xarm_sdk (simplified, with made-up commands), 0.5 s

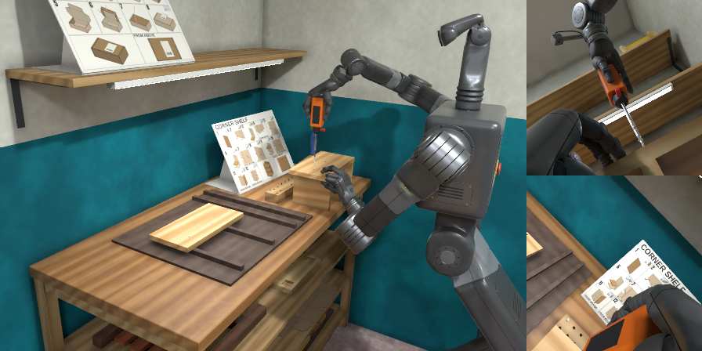R 502 -214 352, 2 -1 -100, 99 17 1, 36, tips 15 21 124, 21 72 126, 4 72 126, -12 69 122, -28 88 110. L 441 -180 143, 98 -22 2, 2 -1 -100, 27, tips 15 -26 124, 24 -67 126, 6 -68 125, -10 -40 66, -22 -39 60. Base. Camera -105 1272 689, 45 -83 -34, -87 -49 3
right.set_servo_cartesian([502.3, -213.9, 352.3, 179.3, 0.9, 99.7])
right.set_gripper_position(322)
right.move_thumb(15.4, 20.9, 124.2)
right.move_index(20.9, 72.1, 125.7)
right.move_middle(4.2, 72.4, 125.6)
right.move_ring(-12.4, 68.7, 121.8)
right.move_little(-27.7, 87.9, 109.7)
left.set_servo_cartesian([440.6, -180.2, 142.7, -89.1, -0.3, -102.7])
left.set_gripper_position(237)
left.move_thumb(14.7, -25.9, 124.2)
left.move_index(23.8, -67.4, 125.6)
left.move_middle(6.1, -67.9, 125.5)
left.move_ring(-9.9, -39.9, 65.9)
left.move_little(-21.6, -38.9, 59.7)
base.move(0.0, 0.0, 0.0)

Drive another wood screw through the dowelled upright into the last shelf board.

right.set_servo_cartesian([502.9, -213.9, 343.9, 179.0, 0.8, 99.9])
right.set_gripper_position(189)
right.move_thumb(16.1, 47.1, 117.2)
right.move_index(20.4, 54.9, 121.5)
right.move_middle(3.9, 63.5, 122.1)
right.move_ring(-11.8, 64.4, 120.6)
right.move_little(-27.8, 89.0, 109.6)
left.set_servo_cartesian([440.8, -180.2, 142.8, -89.0, -0.3, -102.7])
left.set_gripper_position(231)
left.move_thumb(14.9, -26.7, 123.7)
left.move_index(23.8, -67.3, 125.7)
left.move_ring(-9.9, -39.9, 65.8)
left.move_little(-21.4, -38.8, 59.7)
base.move(0.1, 0.1, 0.0)
